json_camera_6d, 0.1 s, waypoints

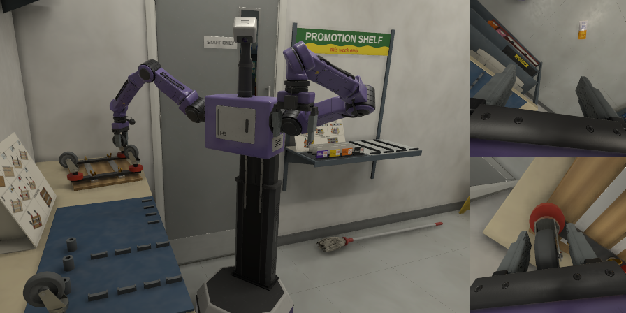R -629 -70 1819, -2 96 27, -26 26 -93, 56. L 169 -63 940, -2 96 27, 85 16 -51, 94. Base. Camera 550, 2 -96 -27
{"right": {"position": [-0.629, -0.070, 1.819], "rotation": [0.966, 0.085, -0.243, -0.257, 0.261, -0.930], "gripper": 0.056}, "left": {"position": [0.169, -0.063, 0.940], "rotation": [0.532, -0.223, 0.817, 0.847, 0.160, -0.507], "gripper": 0.094}, "base": [0.000, 0.000, 0.000]}

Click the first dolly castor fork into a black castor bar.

{"right": {"position": [-0.629, -0.090, 1.813], "rotation": [0.966, 0.086, -0.242, -0.257, 0.261, -0.931], "gripper": 0.056}, "left": {"position": [0.168, -0.063, 0.939], "rotation": [0.532, -0.222, 0.817, 0.846, 0.159, -0.508], "gripper": 0.094}, "base": [0.000, 0.000, 0.000]}
